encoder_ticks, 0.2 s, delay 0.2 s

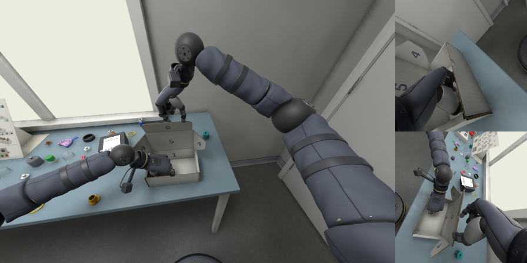R joints 93 13 -65 83 88 -91 -6, 521 31 281, 2 -23 -97, 27 94 -22, 25, tips 15 19 124, 15 74 126, 6 43 74, -9 40 66, -22 39 59. L joints 60 50 -75 112 78 -51 -35, 474 106 17, 24 1 -97, -4 100 0, 26, tips 14 -19 123, 14 -77 125, 6 -44 73, -10 -41 65, -22 -39 59. Torso joints 630. Base. Camera 131 -9 551, 76 -8 -65, -10 -99 0
3112,2199,1305,2992,3052,1013,1984,25,15,19,124,15,74,126,6,43,74,-9,40,66,-22,39,59,2727,2621,1196,3326,2931,1471,1644,26,14,-19,123,14,-77,125,6,-44,73,-10,-41,65,-22,-39,59,630,0,0,2048

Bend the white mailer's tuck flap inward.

3066,2281,1287,3205,2971,1102,2122,25,15,19,124,15,75,125,6,44,74,-9,40,66,-21,39,59,2721,2615,1186,3307,2928,1467,1637,30,15,-16,125,15,-78,125,6,-44,73,-10,-41,64,-21,-39,59,629,0,0,2048
